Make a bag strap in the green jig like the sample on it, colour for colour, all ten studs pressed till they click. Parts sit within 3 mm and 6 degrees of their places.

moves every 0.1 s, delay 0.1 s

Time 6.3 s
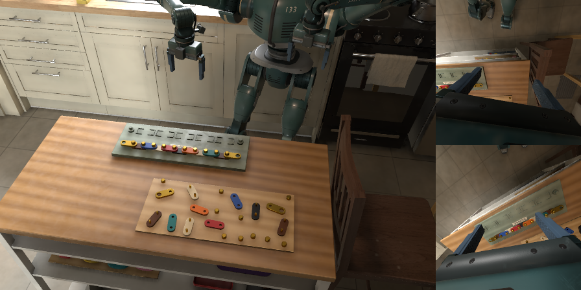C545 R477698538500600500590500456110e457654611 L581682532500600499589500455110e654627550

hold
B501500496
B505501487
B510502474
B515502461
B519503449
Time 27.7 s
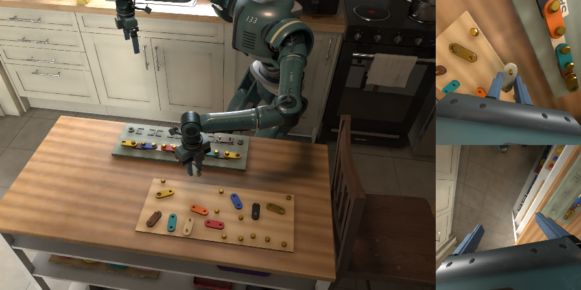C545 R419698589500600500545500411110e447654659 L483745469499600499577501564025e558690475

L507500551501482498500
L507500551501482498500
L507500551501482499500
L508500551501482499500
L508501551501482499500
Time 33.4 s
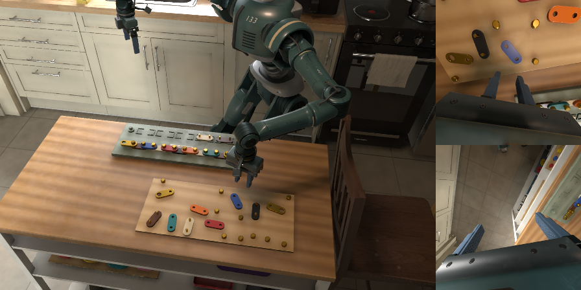C545 R419698589499600500545500411110e447653659 L525745446499600500413499549034e594682476

L519507464499481500500
L517512468499481500500
L511514479500484500500
L505512490500487500500
L501508498
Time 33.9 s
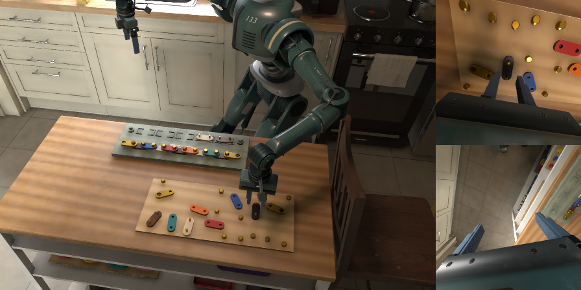C545 R419698589499600500545500411110e447653659 L532750431498600500402498519034e592684476

L500503500499497499500
L500500500
L500499500500500500500
hold
hold
hold
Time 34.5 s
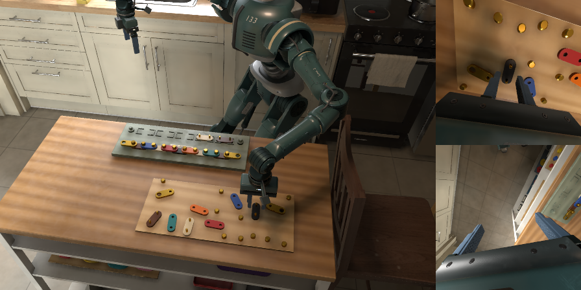C545 R419698589499600500545500411110e447653659 L533751431499600500401499514034e592684476

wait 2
L500506500
L500513500
L500516500500501500500
L500514500
L500511500
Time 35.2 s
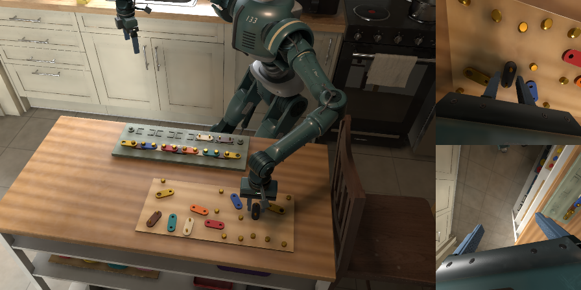C545 R419698589499600500545500411110e447653659 L533757430499600500401499515034e591685476

L500508500
L500504500
hold
hold
L500500500500500500466
hold
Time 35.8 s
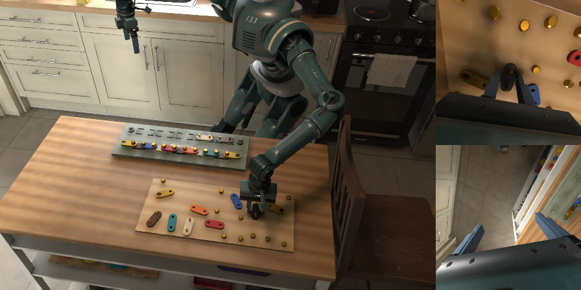C545 R419698589499600500545500411110e447653659 L532759430499600500401499515033e591686476

hold
hold
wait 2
L500494500
L499486501
L495474507500505500500
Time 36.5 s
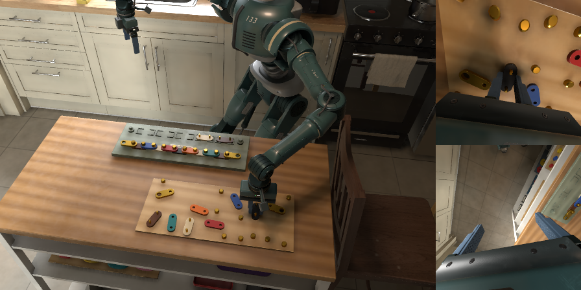C545 R419698589500600500545500411110e447653659 L532757430499600500401499515025e591685476

L488468515500510500500
L480472526500515500500
L475482535501518500500
L471492540501519500500e493498497
L470497542501519500500
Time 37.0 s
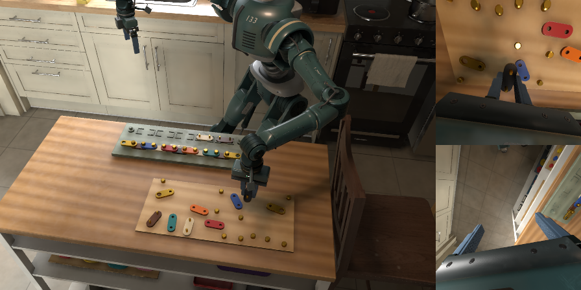C545 R419698589499600500545500411110e447653659 L524745443499600500407499538025e591683476

L470500542502519500500
L470501542502519500500
L470501542501519501500
L470500541501519501500
L470500542501519500500
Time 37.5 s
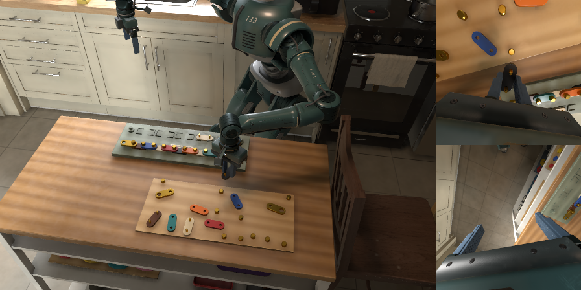C545 R419698589499600500545500411110e447653659 L508745465499600501426498567025e582686474

L470500542501519500500
L471500541501519500500
L471500541501519500500
L470500542501519500500
L470501542501519500500e462506504
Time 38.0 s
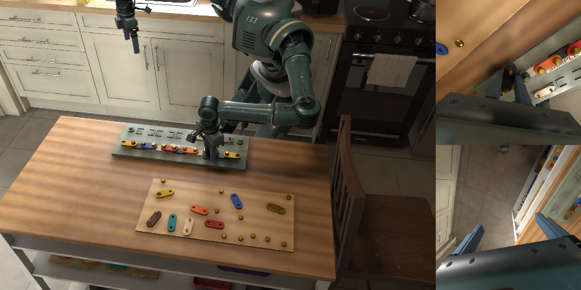C545 R419698589499600500545500411110e447653659 L493745487500600503454498589025e565691474

L470501541501519500500
L470500541501519500500
L471501542501519500500
L472503541501519500500
L475510535500519500500
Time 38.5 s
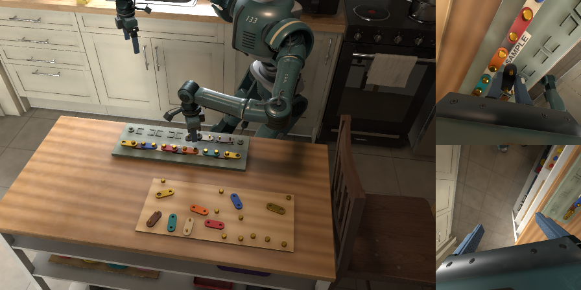C545 R419698589499600500545500411110e447653659 L479745508501600504484497599025e548694478

L480517528500519500500
L489519517501517500500
L496515506501513500500
L499508500500507501500
hold
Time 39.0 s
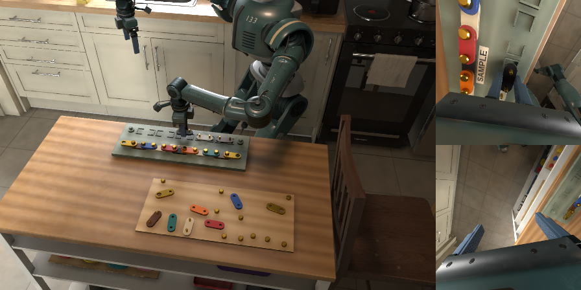C545 R419698589499600500545500411110e447653659 L470752520503600503516496599025e536698484

L501500500
hold
hold
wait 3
L500503500
L500505501500499499500
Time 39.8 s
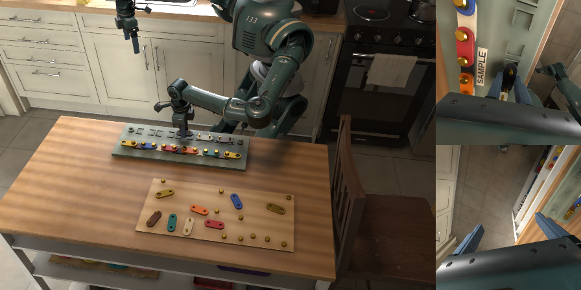C545 R419698589499600500545500411110e447653659 L471753520502600503517497598025e536698484

L500505501
L500504500
L499503499
L498502498500500501500
L498503499498500503500
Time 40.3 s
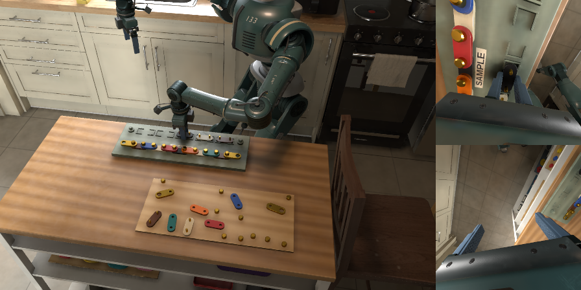C545 R419698589499600500545500411110e447653659 L470755520503600503516497599025e536699484

L500503500496500504500
L500502500497500503500
hold
hold
L500500500500500500510
L500500500500500500509
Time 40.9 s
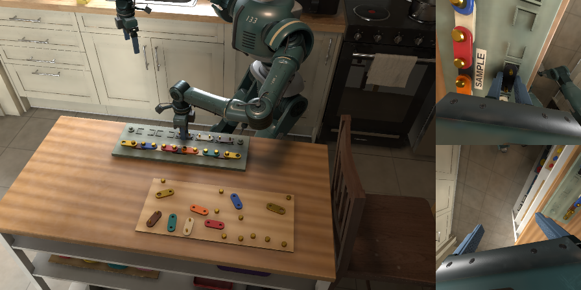C545 R419698589499600500545500411110e447653659 L470756520499600500516501599025e537699484

hold
hold
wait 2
L500494500
L500486498
L501476489500501500500
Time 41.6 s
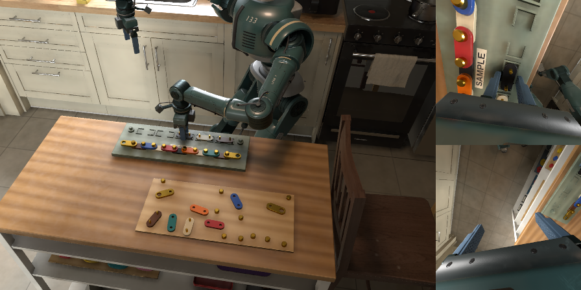C545 R419698589499600500545500411110e447653659 L470754520499600500516501599034e537699484

L504472477500502500500
L507479462500503500500
L510490450500504500500
L511498444500504500500
L510499442500504500500
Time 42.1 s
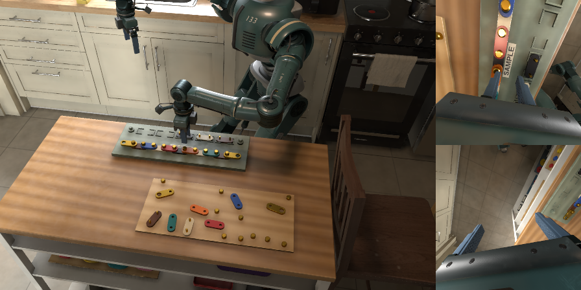C545 R419698589500600500545500411110e447653659 L474745502499600500521501598034e544693479

L510500443500504500500
L511500443500504500500
L511501443500504500500
L511500442499504500500
L511500443499504500500
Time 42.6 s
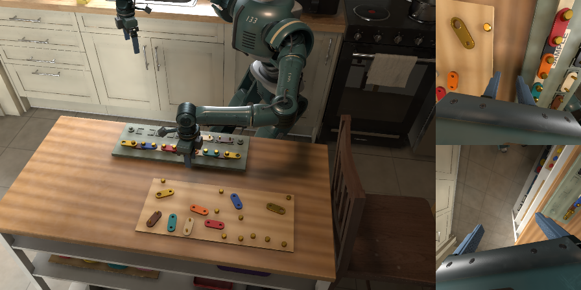C545 R419698589499600500545500411110e447653659 L479745468499600500529500596034e555690475

L511500443499505500500
L511501444500505500500
L510502445500504500500
L509507452499504500500
L507512462499504500500
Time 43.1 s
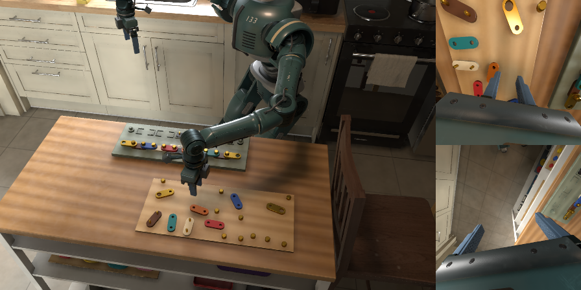C545 R419698589499600500545500411110e447653659 L485746439499600500536500593034e551689476

L504514477499504500500
L501512490499503500500
L500508497
hold
hold
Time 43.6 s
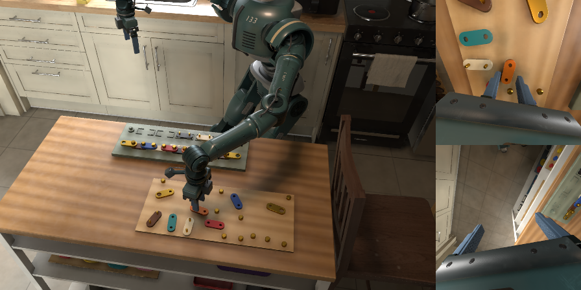C545 R419698589499600500545500411110e447653659 L486751433499600499540501592034e547691478

hold
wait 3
L500506500500501501500
L500512499
L501515499
L500514500
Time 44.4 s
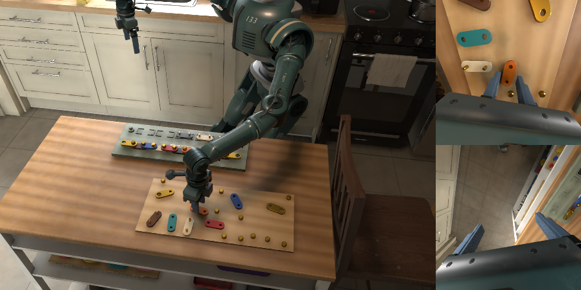C545 R419698589499600500545500411110e447653659 L486755432498600499541502591034e547692478

L500511500
L500508500
hold
hold
hold
